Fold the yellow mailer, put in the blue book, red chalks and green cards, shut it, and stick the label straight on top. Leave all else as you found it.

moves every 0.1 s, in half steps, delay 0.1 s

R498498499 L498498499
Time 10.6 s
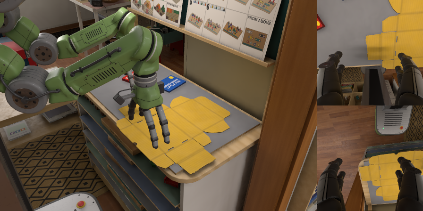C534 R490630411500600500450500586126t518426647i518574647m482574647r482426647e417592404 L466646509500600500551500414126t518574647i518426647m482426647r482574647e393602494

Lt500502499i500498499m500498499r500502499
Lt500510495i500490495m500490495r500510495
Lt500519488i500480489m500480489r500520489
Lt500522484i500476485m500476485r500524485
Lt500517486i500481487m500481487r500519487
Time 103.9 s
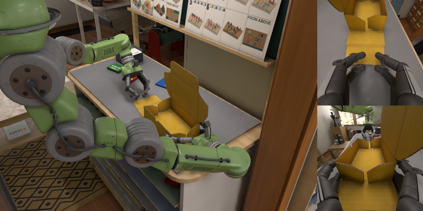C534 R522670452451525583586500551126t518419640i518563647m482561647r482420641e485620383 L477670521533572439411502454021t518519646i518481647m482481646r482519646e412607497

L515472471518530480500
L516476473521532479500
R498504499 L515480475521534477500
Rm500479502 L514484475519534478500
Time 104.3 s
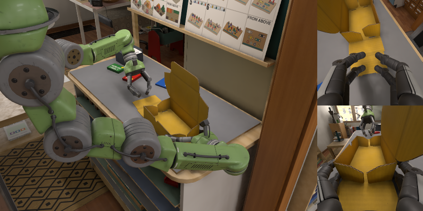C534 R522670452451527583586500551126t518419639i518563647m482561648r482419641e485620383 L480664515531575442405520475022t518519646i518481647m482481646r482519646e412608491

L513486477519534478500
L515488477519534478500
L515492477517536476500
L515494477514536475500
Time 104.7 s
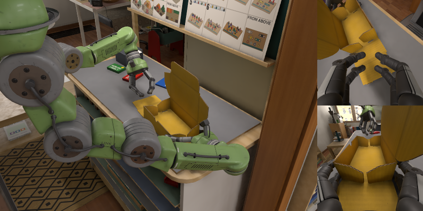C534 R522670452451527583586500551126t518419639i518563647m482561648r482419641e485620383 L483662511530579446407537503022t518519646i518481647m482481646r482519646e413610487

Rr500520507 L514496479513536477500
L514496479511536476500
L514498481510536474500
Rt500502501 L513498483508536471500
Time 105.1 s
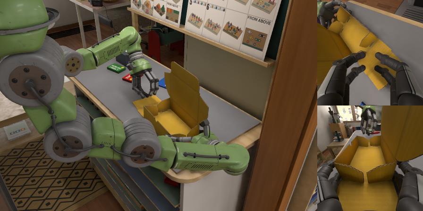C534 R522670452451527583586500551126t518419639i518563647m482560648r482419641e485620383 L486661506529579445419551530022t518519646i518481647m482481646r482519646e414612486

Rm500480501 L513498485506534471500
L512500487504532470500
L512500487504532470500
L512500487503532470500
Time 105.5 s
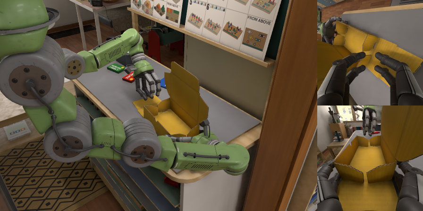C534 R522670452451527583586500551126t518419639i518563647m482560647r482419641e485620383 L490661503532575442442564551022t518519646i518481647m482481646r482519646e415614486

L513500485501530469500
L511502482494522471500
L512500481488512478500
L510502480485504487500
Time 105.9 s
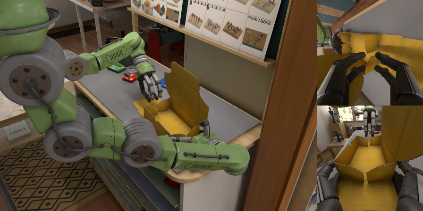C534 R522670452451527583586500551126t518419639i518563647m482560647r482419641e485620383 L492661500535567434467574558022t518519646i518481647m482481646r482519646e416616487

L510504480
L508504479506498502500
L508498479522498511500
L507492483527500514500
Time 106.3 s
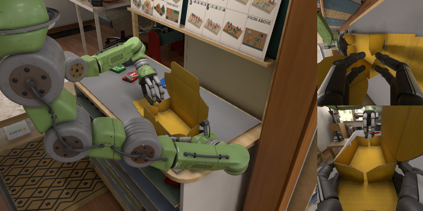C534 R522670452451527583586500551126t518419639i518563647m482560647r482419641e485620383 L495662496536565434469576558022t518519646i518481647m482481646r482519646e416617484

L503492490518500509500
hold
hold
hold
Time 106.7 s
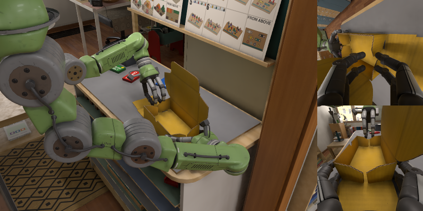C534 R522670452451527583586500551126t518419639i518563647m482560647r482419641e485620383 L495661495532574441465567565022t518519646i518481647m482481646r482520646e416617482

Rt500505502i500496501m500475501r500525508 L493498508498492508500t500504500i500496500m500496500r500503500
Rt500510504i500488502m500468501r500533509 L484496518495480517500
Rt500510504i500487502m500466500r500534508 L477494531492466529500r500503500
L470492539490458535500i500498500
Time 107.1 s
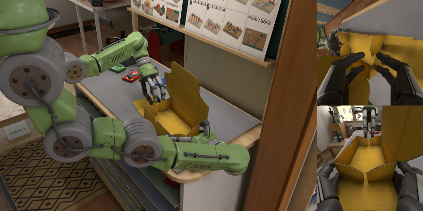C534 R522670452451527583586500551124t518420640i518560648m482560647r482420641e485620383 L494661497532575442453565560028t518522646i518478647m482478646r482522646e415615483

Rm500465500r500534508 L468492545489454538500
L469496543487452538500
L472502540483452537500
L473508536480452534500
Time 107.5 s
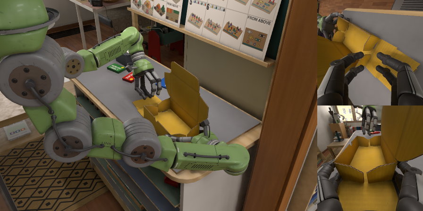C534 R522670452451527583586500551124t518420640i518560648m482560647r482420641e485620383 L487660506530578445421553532030t518523646i518477647m482477646r482523646e414611486

L475510535476452533500
L477512535476452533500
L477512537476454533500
L474514540476454533500
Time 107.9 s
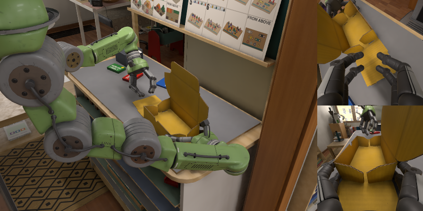C534 R522670452451527583586500551124t518420640i518560648m482560647r482420641e485620383 L482662513531575442406534493030t518523646i518477647m482477646r482523646e413607492

Rr500535508 L467520551475454535500
L462524558476456533500
L464526560480466525500
L467526555487476517500
